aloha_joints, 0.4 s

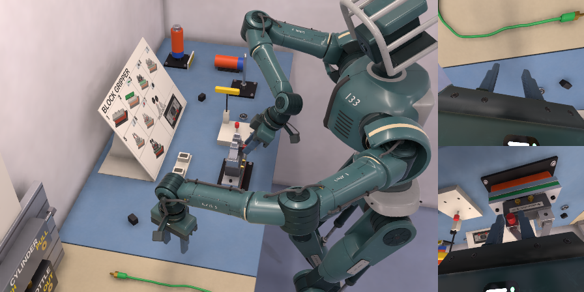R joints 102 14 -104 126 -112 91 -55, 375 -31 134, 49 -11 -87, 22 98 0, 29. L joints 94 38 -105 64 99 -80 81, 581 299 90, -1 0 -100, 83 -56 -1, 46. Torso joints 408. Base. Camera 498 1096 1161, -2 -74 -67, -100 2 2
[1.644, 0.667, -1.836, 1.122, 1.721, -1.405, 1.412, 0.42, 1.786, 0.253, -1.815, 2.193, -1.949, 1.591, -0.960, 0.26, 0.408, 0.000, 0.000, 0.000]

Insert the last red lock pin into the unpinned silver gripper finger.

[1.644, 0.667, -1.836, 1.122, 1.721, -1.405, 1.413, 0.42, 1.751, 0.467, -1.706, 2.366, -1.834, 1.548, -0.798, 0.31, 0.408, 0.000, 0.000, 0.000]
